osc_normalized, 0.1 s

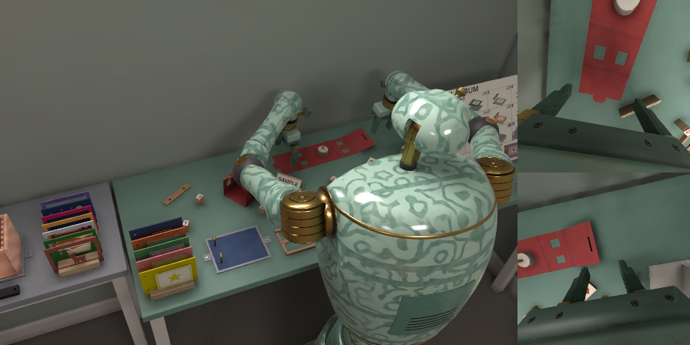R 605 -239 92, 17 2 -99, 15 -99 1, 52. L 597 117 57, 0 -2 -100, -99 -16 1, 110. Base. Camera -565 529 1172, 69 -19 -70, -25 -97 2

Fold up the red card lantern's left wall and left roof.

[0.000, 0.000, 0.000, 0.000, 0.000, 0.000, 0.05, 0.000, 0.000, 0.000, 0.000, 0.000, 0.000, -0.99, 0.000, 0.000, 0.000]
